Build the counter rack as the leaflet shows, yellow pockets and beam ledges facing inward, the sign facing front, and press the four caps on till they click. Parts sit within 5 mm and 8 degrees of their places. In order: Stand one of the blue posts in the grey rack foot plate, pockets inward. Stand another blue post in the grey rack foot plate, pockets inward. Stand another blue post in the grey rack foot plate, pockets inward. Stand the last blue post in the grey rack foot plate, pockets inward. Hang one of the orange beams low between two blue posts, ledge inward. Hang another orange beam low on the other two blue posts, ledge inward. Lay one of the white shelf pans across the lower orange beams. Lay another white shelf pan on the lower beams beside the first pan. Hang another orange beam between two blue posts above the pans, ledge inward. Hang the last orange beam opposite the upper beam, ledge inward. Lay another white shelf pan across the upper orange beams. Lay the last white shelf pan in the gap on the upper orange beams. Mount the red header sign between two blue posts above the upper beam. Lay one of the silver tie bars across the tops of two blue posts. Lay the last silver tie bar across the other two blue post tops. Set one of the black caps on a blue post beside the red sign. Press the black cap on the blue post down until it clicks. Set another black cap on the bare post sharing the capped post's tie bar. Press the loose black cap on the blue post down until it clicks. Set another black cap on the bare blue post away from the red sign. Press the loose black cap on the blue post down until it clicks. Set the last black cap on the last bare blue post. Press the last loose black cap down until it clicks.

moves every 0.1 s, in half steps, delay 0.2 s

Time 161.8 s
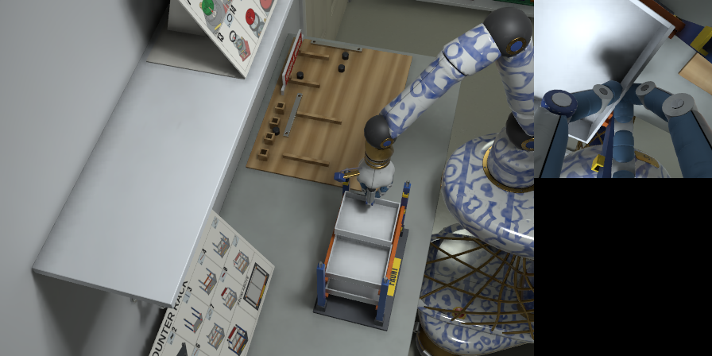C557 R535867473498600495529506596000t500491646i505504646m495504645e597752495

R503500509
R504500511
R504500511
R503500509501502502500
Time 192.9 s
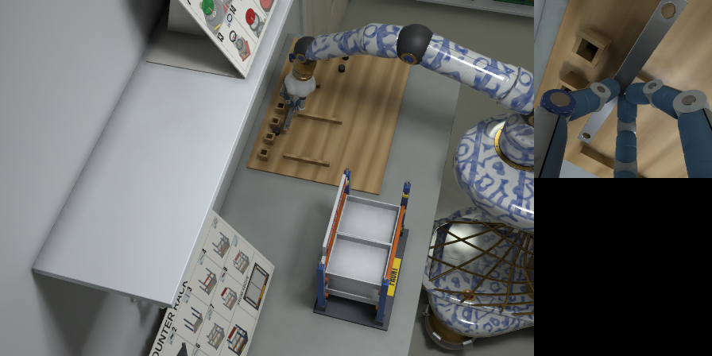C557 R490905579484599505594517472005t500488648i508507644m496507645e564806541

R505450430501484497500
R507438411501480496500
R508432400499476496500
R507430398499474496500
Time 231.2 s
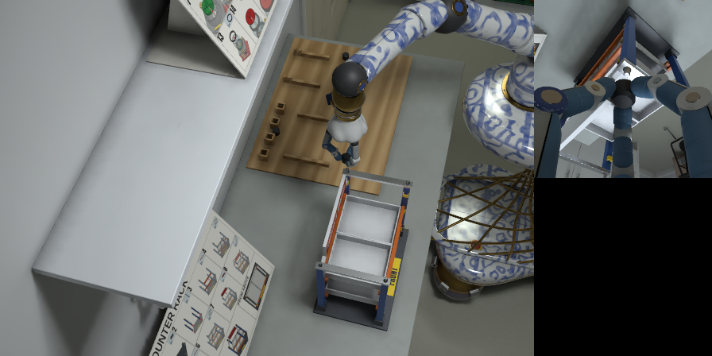C557 R519842485499600490599500487017t500484647i515508646m485508647e580787546

Rt499507497
Rt499507497
R501500502
hold
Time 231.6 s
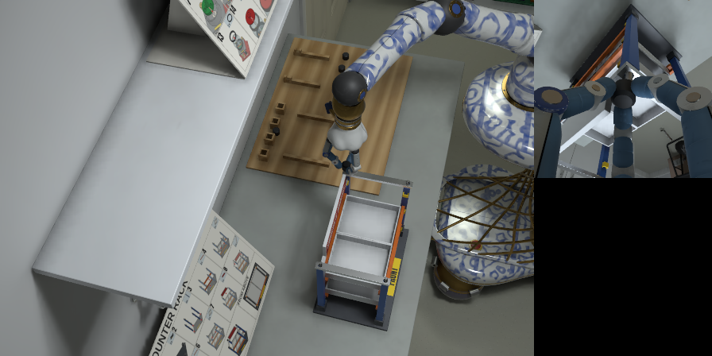C557 R519847484499599489599500489017t500484647i515508646m485508647e579789547

R501502504
R504504505498500501500
R504508505
R502508506498498501500
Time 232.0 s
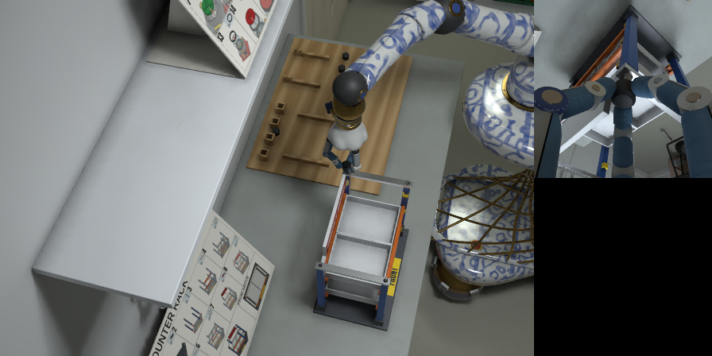C557 R519847484499599489599500489017t500484647i515508646m485508647e579789547

R501510502
R501510502
R500510500
R500510500
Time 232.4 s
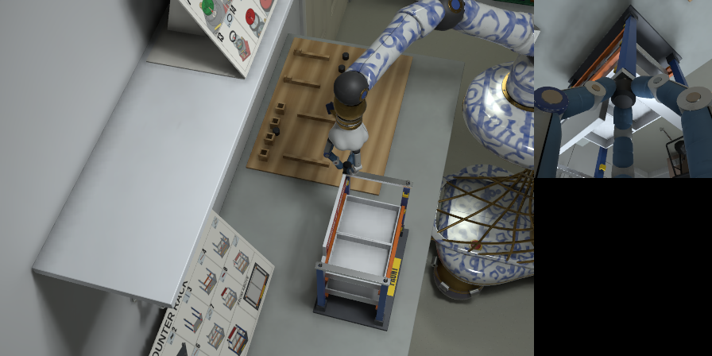C557 R520849485498599488600500490017t500484647i515508646m485508647e579788550

R502510499
R503508501
R501504502
R500500500
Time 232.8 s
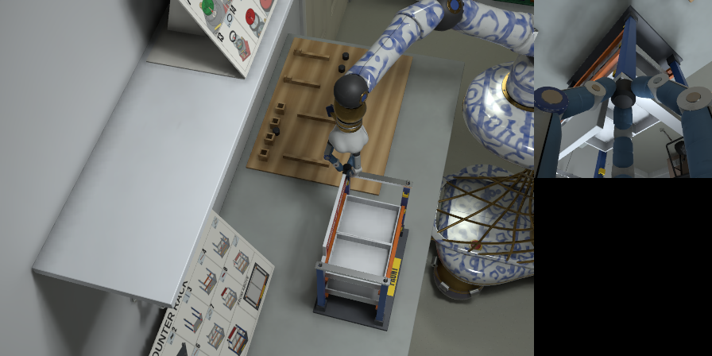C557 R520851485499599488599500490017t500484647i515508646m485508646e579789550

Rt499508496i492496497m510493495
Rt499508496
hold
Rt499508497
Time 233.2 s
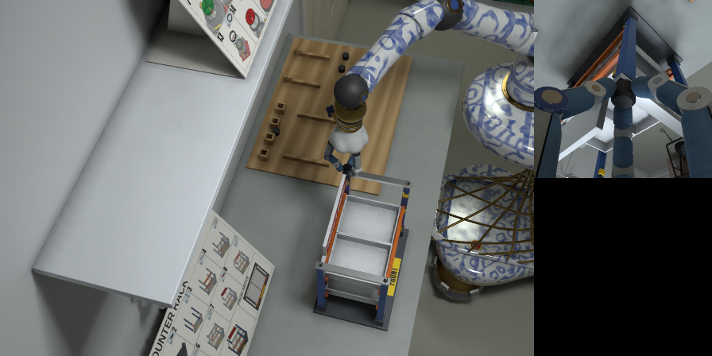C557 R520852485498599488599500490017t500484646i515508646m485508646e579789550

hold
Rt499508497
Rt500504499i497498499m505497498
Rt500500499i501500500m500500501
Rt500499500m499500500
Rt500498500i501501500m499501500
Rt500498500i502501500m498501499
Rt500497500i503502500m497502500
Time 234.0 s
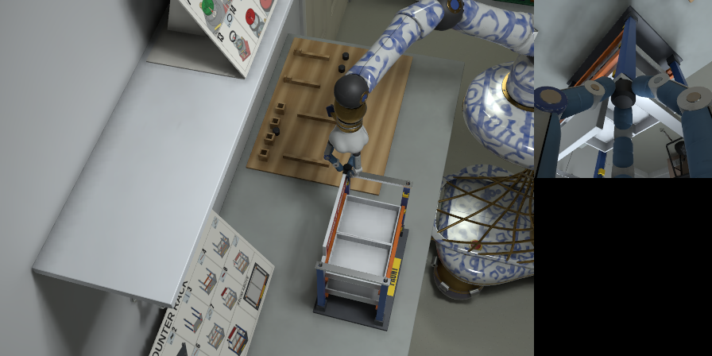C557 R520852485498599488599500490020t500483647i516509647m484509647e579789550

Rt500497500i503502500m497502500
Rt500497500m498501500
hold
hold
R500496500t500499500
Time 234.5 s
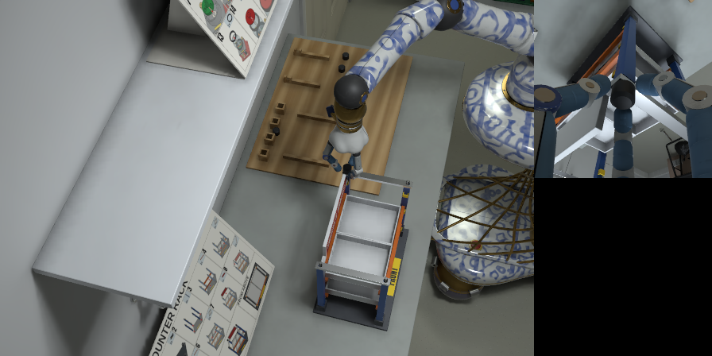C557 R520852485499599488599500490028t500478647i519511647m481511647e579789550

R500492500
R500488500
R500488500
R501488502
R501490502t500501500i499500500m501499500
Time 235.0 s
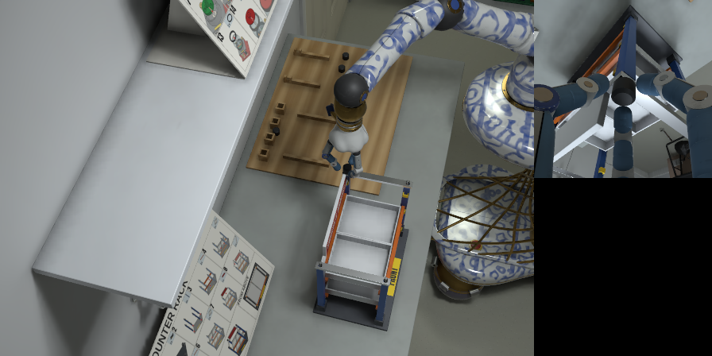C557 R520850485498599488599500490029t500478647i519511647m481511647e579789550

R500490500506500500500t500506500i495497500m505497500
R501490497511500500500
R501492497515500499500t500506500i495497500m505497500
R502492499516500499500t500506500i495497500m505497500
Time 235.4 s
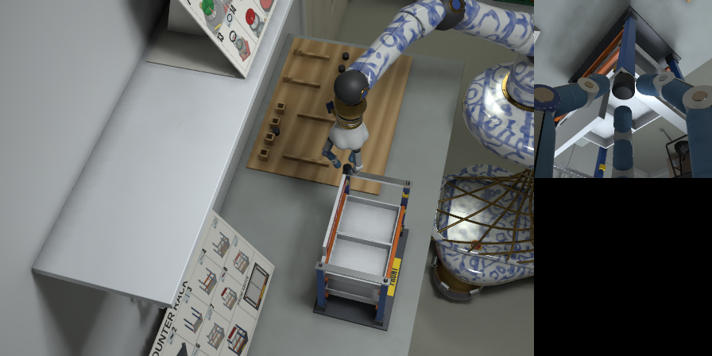C557 R520848485498599488599500490028t500478647i519511647m481511647e579788548

R501494497512500498500t500506500i495497500m505497500
R501498497506500500500t500506500i495497500m505497500
R500504500t500506500i495497500m505497500
R501506502502500499500t500506500i495497500m505497500
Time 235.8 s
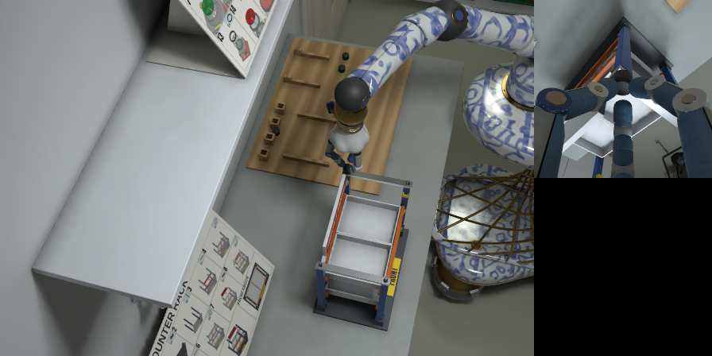C557 R520846485500600499599500490011t500487647i512507647m488507647e579789541

R501508502t500505499i494497499m506497499
R500508500t500503498i496498497m504498497
R500514500t500506496i492496494m508495494
R498518501
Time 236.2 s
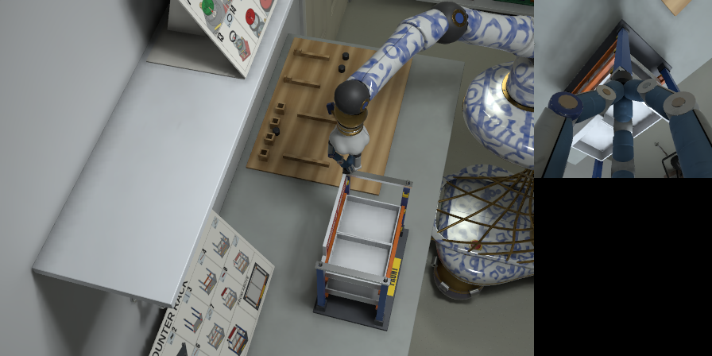C557 R520847485500600501599501490001t500493648i508504648m492505648e579790540

R498522501
R498526501i492495496
R498528501
R498532501
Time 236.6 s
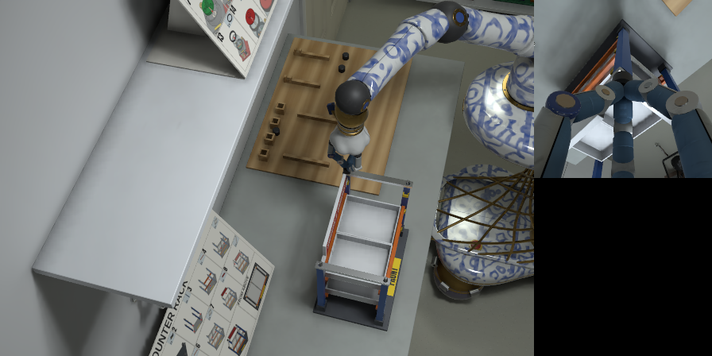C557 R520847485499600501599501490002t500492647i508505647m492505647e579790541

R497536499
R496502499
hold
R497504499500500500500
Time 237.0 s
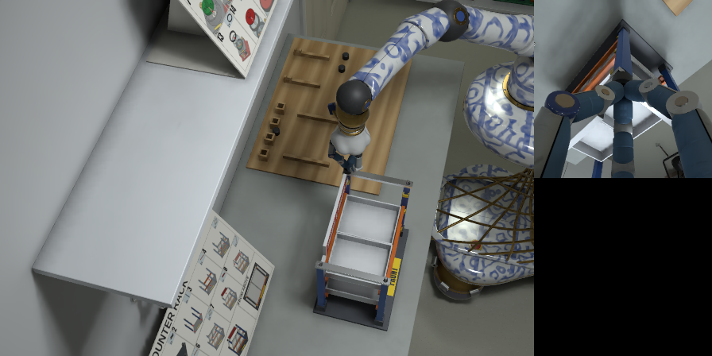C557 R521848485498600500599502490002t500492646i508505647m492505646e579789541

Rt500506497i493495496m508495496
Rt500507497i491495495m509495495
Rt500508496i490494494m510494494
R501500502
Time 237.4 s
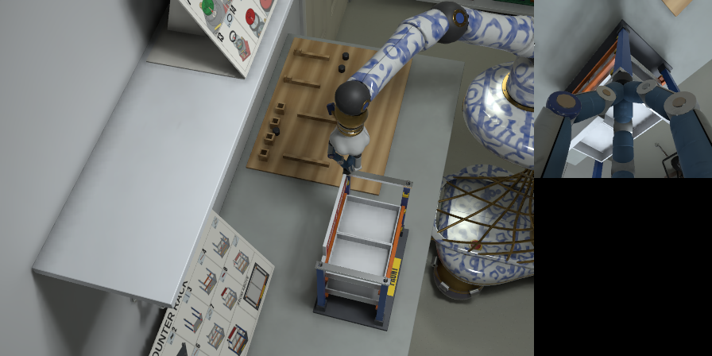C557 R520848485499600501599501490000t500493646i506504646m493504646e579790540

R501484502m510494494
R501468502
R507460502t500507496i491494494m509494494
R510466503t500508496i490494494m510494494
R508480504
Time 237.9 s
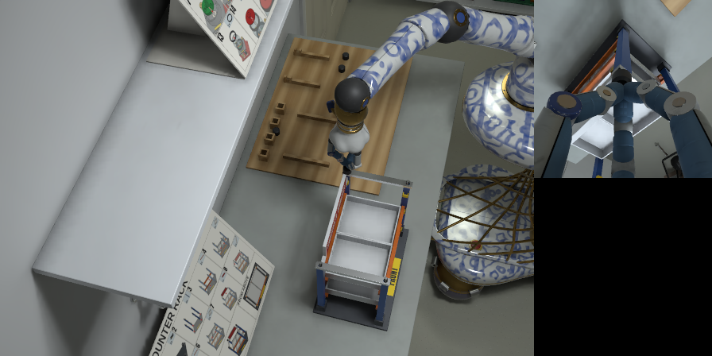C557 R520844485499600501599501490000t500494646i506504646m494504646e580789540

hold
hold
hold
Rt500502499i497498498m503498498
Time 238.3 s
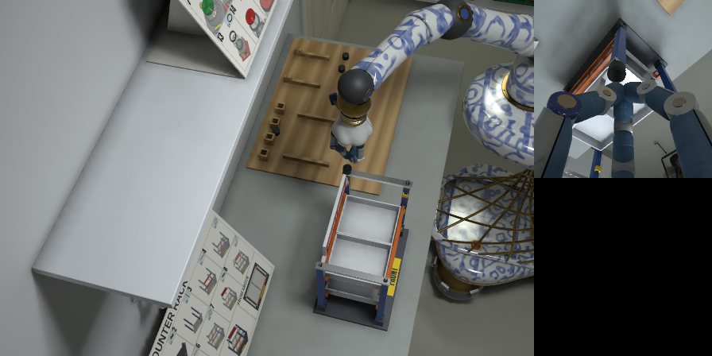C557 R522840486499600501599501490000t500494646i506504646m494504646e581786540

R503498503
R518490511t500497499i501501499m499501499
R536482524500502500500t500489500i508505500m492505500
R546486552500510500500t500486501i511506501m488506501
R547498579499518498500t500489501i510506501
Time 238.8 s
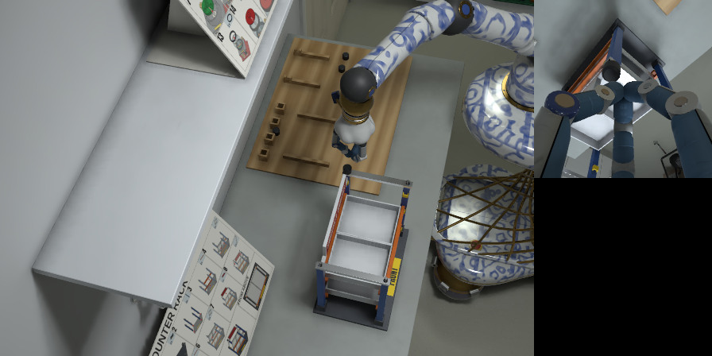C557 R524838487499600501599501490002t500491646i508505646m492505646e582785542

R537514601499522498500m494503501e540454596
R524526612499526498500
R515536616499526498500
R508540616499524498500i501500500
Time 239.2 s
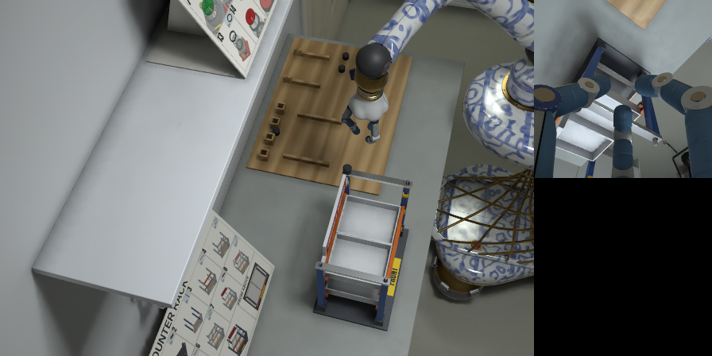C557 R533839505499600501597501476026t500479647i518511647m482510647e590773560

R504540615500524500500
R501542614500524500500
R501544614501522497500
R499544613501522497500
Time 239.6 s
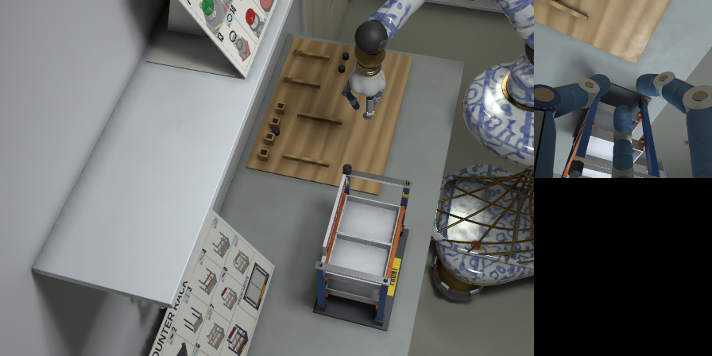C557 R535848530499600500591501458027t500479647i519511647m481511647e598768576

R499544613500520500500e518510551
R499544613500520500500e518514551
R497544613500520500500e514516546
R497544613502520499500e511518543
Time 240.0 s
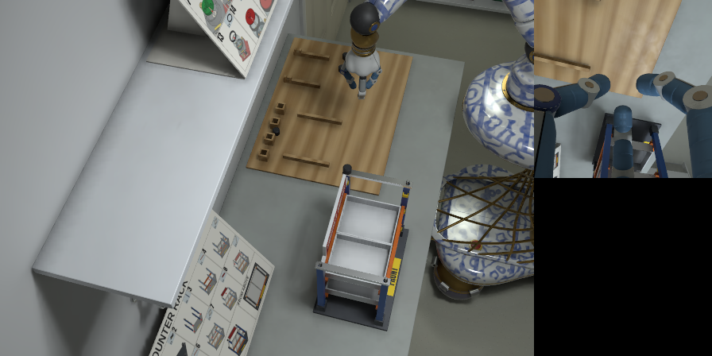C557 R535858555500600500583500444027t500479647i519511647m481511647e604769587

R497544613503520501500e509520544
R496544611501520502500
R496544611500520500500
R497544613502520499500
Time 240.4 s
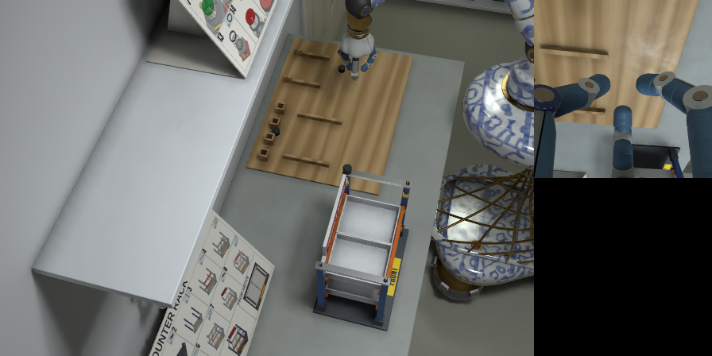C557 R534868579500600500574500432027t500479647i519511647m481511647e606773597

R497546613503522501500
R496546611501522502500
R496548611500520500500
R498552609502520499500
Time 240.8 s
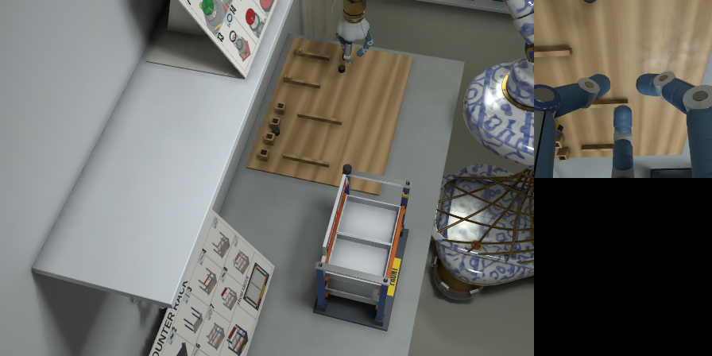C557 R533877601500600500564500423027t500479647i519511647m481511647e607780606

R498560602503522501500
R497566594503522501500
R496574573502518499500
R497576547500514500500
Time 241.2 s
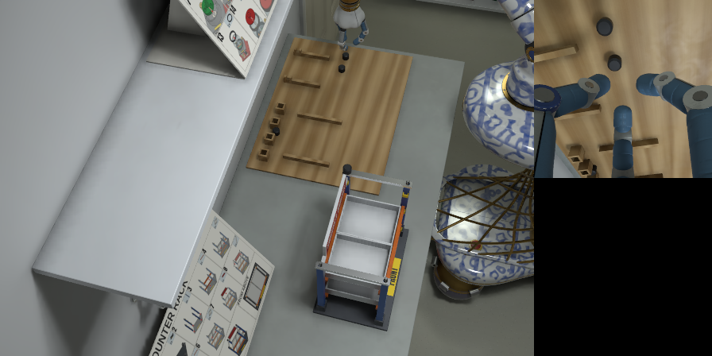C557 R533890627500600499549499413027t500479647i519511647m481511647e605791614

R499566522501508502500
R498548505e494532508
R499526498503500501500
hold
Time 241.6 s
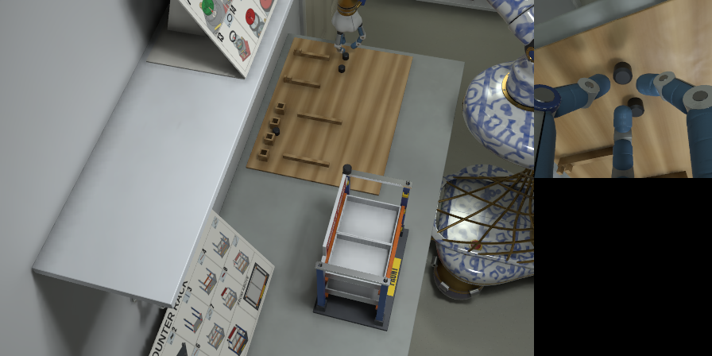C557 R532904636501600499541499409027t500479647i519511647m481511647e602804618

hold
hold
R499506498500510500500
R499514498500518500500
